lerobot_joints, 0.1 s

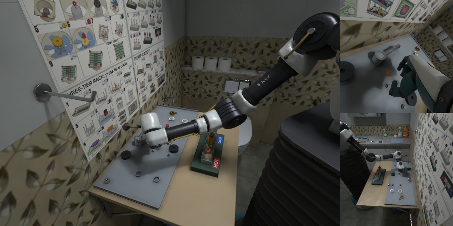R joints 21 24 61 -14 -91 103, 402 -542 47, 0 0 -100, -39 -92 0, 21, tips 17 22 106, 17 72 107, 7 43 74, -10 40 66, -21 39 59. Torso joints 412. Base. Camera 575 84 638, -34 -76 -55, -90 42 -3
{"j1.pos": 20.7, "j2.pos": 24.1, "j3.pos": 60.8, "j4.pos": -13.6, "j5.pos": -91.4, "j6.pos": 103.1, "grip.pos": 22, "thumb_x.pos": 16.8, "thumb_y.pos": 21.8, "thumb_z.pos": 106.3, "index_x.pos": 16.7, "index_y.pos": 71.6, "index_z.pos": 107.4, "middle_x.pos": 6.6, "middle_y.pos": 43.5, "middle_z.pos": 73.8, "ring_x.pos": -9.9, "ring_y.pos": 40.1, "ring_z.pos": 65.8, "little_x.pos": -20.9, "little_y.pos": 39.2, "little_z.pos": 59.5, "t1.pos": 411.6, "forward.pos": 0.0, "left.pos": 0.0, "turn_left.pos": 0.0}

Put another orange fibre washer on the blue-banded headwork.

{"j1.pos": 26.6, "j2.pos": 23.9, "j3.pos": 48.6, "j4.pos": -14.3, "j5.pos": -88.1, "j6.pos": 108.2, "grip.pos": 21, "thumb_x.pos": 16.8, "thumb_y.pos": 21.8, "thumb_z.pos": 106.3, "index_x.pos": 16.3, "index_y.pos": 71.6, "index_z.pos": 107.3, "middle_x.pos": 6.6, "middle_y.pos": 43.8, "middle_z.pos": 73.3, "ring_x.pos": -10.0, "ring_y.pos": 40.0, "ring_z.pos": 65.8, "little_x.pos": -21.5, "little_y.pos": 39.1, "little_z.pos": 59.0, "t1.pos": 411.6, "forward.pos": 0.1, "left.pos": 0.1, "turn_left.pos": 0.0}
